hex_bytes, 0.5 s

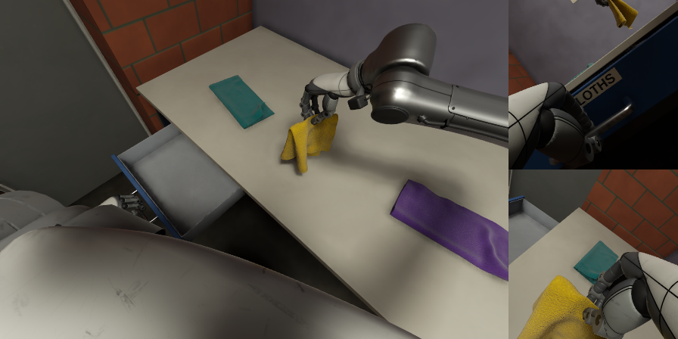R 154 399 401, 0 100 0, -65 0 76, 2, tips 18 48 131, 23 66 135, 6 65 135, -11 61 131. L -402 713 275, 38 85 37, -60 53 -60, 0, tips 19 -50 131, 18 -59 135, 5 -55 133, -11 -58 132. Base. Head 22 58. Camera 1431, 0 85 53, 100 0 0

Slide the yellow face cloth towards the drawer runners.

B30A5C80D6E37F573EFFA800800800800800800800800800800800800800800800800800800FFF800800800800800800800800800800800800800800800800800
